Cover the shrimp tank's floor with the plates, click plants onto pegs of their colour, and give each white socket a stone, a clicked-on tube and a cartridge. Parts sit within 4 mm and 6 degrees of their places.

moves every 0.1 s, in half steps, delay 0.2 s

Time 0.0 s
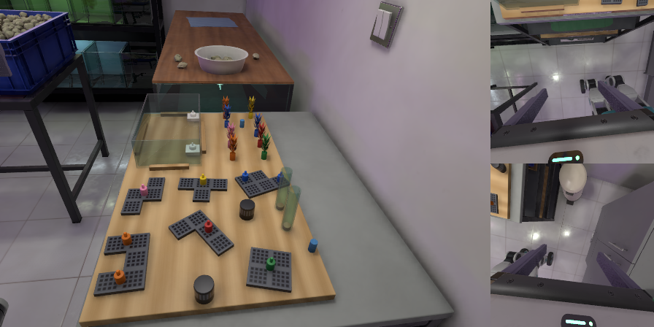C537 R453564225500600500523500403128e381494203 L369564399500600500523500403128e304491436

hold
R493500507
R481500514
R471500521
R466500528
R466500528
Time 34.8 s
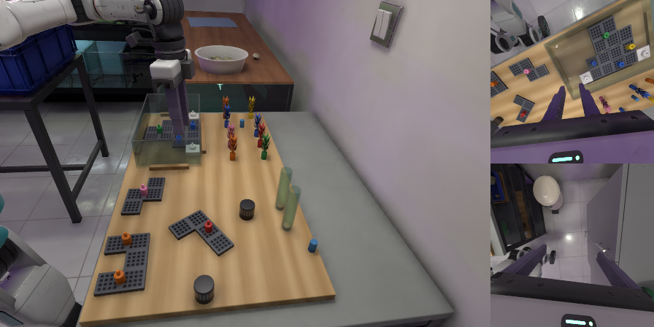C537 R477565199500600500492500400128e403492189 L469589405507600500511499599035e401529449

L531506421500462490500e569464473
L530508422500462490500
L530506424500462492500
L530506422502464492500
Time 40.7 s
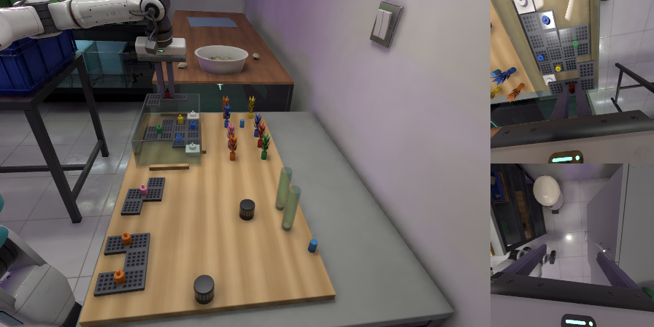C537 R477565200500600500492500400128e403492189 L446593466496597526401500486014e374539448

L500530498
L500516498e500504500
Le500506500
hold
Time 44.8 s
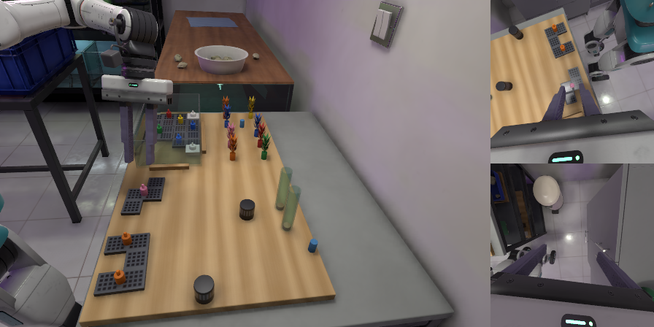C537 R477565199500600500492500400128e403492189 L450594375497593464400500506034e396532450

L500526498
L502512500
hold
hold
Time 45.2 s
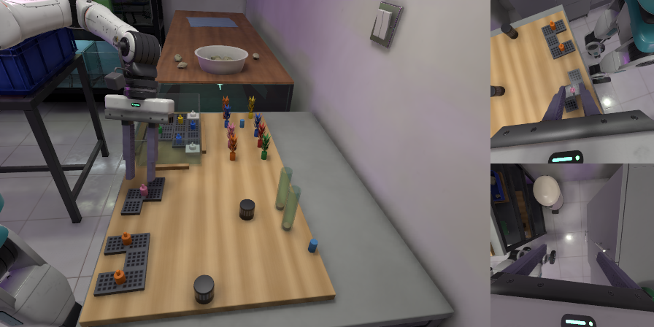C537 R477564200500600500492500400128e403492189 L450602373497593462400500507034e398531449

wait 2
L500522500
L500542500
L500540500
L500528500500500500466
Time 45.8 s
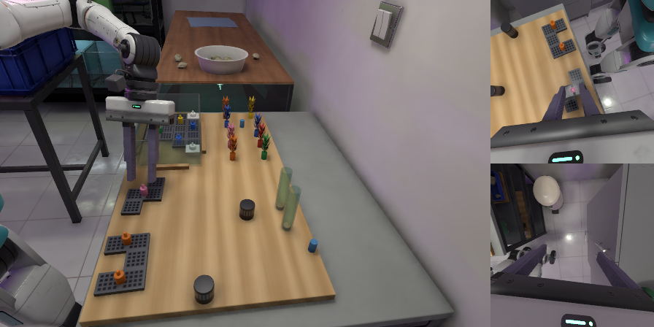C537 R477564199500600500492500400128e403492189 L451604372497593462400500507034e398532449

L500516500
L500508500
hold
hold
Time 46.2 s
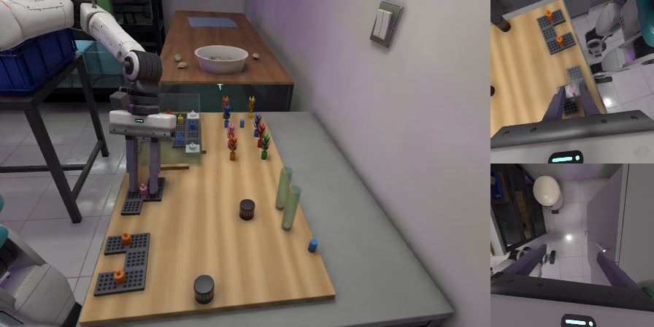C537 R477565199500600500492500400128e403492189 L451611372497593462400500507034e400532449

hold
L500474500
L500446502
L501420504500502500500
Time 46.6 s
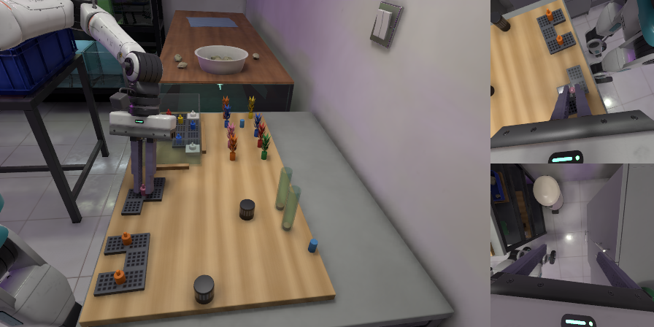C537 R477565199500600500492500400128e403492189 L451611372497593462400500507015e400532449

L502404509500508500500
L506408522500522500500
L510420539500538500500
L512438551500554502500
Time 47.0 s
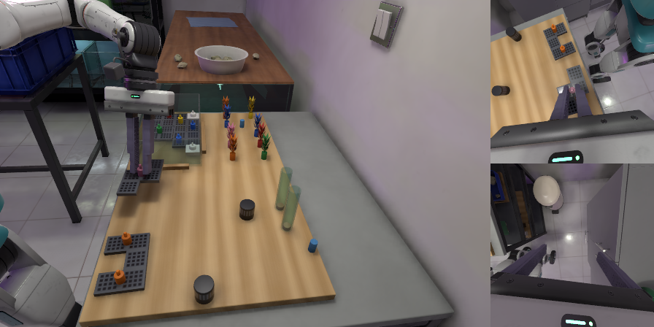C537 R477564199500600500492500400128e403492189 L451595374497593463400500509016e397531449

L512456560502568502500
L513470564502576500500
L515478566500580500500e546474485
L517484569500584500500e548470483
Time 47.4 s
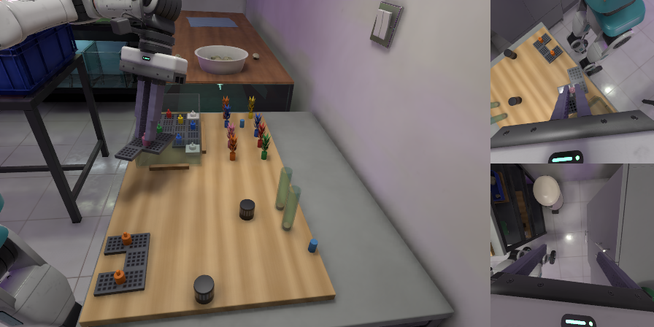C537 R477564200500600500492500400128e403492189 L453581384482593467411500546015e403528448

L516488571502584500500e544472483
L516496571502582500500e538486485
L520504570500576498500e527494489
L518526561500560498500e516496493
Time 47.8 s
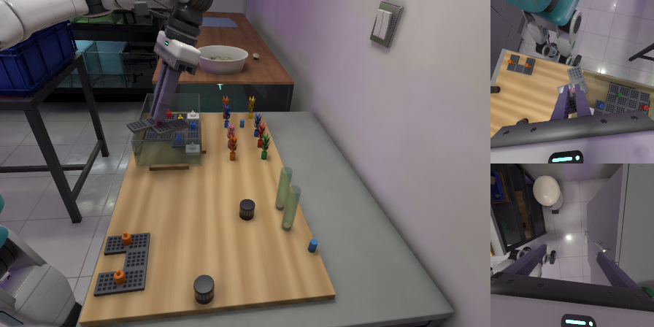C537 R477565199500600500492500400128e403493189 L456577399466592483455500589015e413523445

L514546550500542500500e507502497
L510570531500524500500e506514499
L504586511
L500586502500502498500
